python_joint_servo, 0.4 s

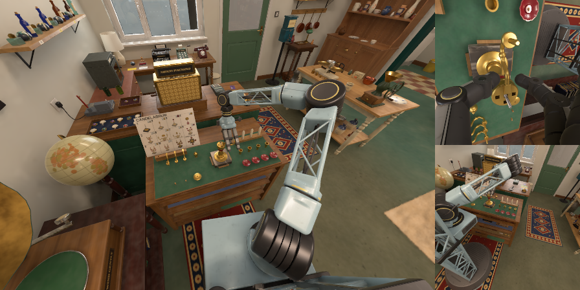R joints 40 63 70 99 -51 82 -145, 660 37 197, -32 0 -95, -93 -16 32, 24, tips 0 -25 175, 30 113 166, 0 22 177, -30 118 163. Torso joints 536. Base. Head -8 49. Camera 17 192 909, 65 -9 -75, -14 -99 0
arm.servo_j([0.704, 1.106, 1.223, 1.720, -0.886, 1.423, -2.524])
arm.gripper.move(0.024)
arm.move_thumb(0.000, -0.025, 0.175)
arm.move_index(0.030, 0.113, 0.166)
arm.move_middle(0.000, 0.022, 0.177)
arm.move_ring(-0.030, 0.118, 0.163)
torso.move(0.536)
base.move(0.000, 0.000, 0.000)
head.move(-0.140, 0.854)

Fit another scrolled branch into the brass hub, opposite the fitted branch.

arm.servo_j([0.685, 1.077, 1.255, 1.704, -0.822, 1.423, -2.410])
arm.gripper.move(0.025)
arm.move_thumb(0.000, -0.026, 0.175)
arm.move_index(0.030, 0.124, 0.158)
arm.move_middle(0.000, 0.023, 0.178)
arm.move_ring(-0.030, 0.124, 0.158)
head.move(-0.142, 0.854)
